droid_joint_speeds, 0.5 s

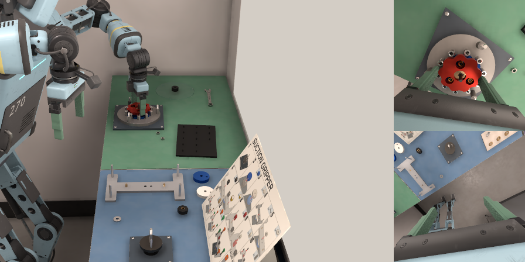R joints -1 136 35 96 132 -91 29, 435 -346 389, 0 0 -100, 0 -100 0, 110. L joints -41 100 41 123 83 -72 79, 355 409 53, -1 1 -100, 60 -80 -2, 93. Torso joints 460. Base. Camera 987 -1413 1047, -18 85 -50, 97 23 4

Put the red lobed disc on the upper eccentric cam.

[0.00, -0.01, 0.00, 0.00, 0.00, 0.00, 0.00, 0.00, 0.05, -0.02, 0.02, 0.02, 0.03, -0.07, -0.01, 0.25, 0.000, 0.000, 0.000, 0.000]
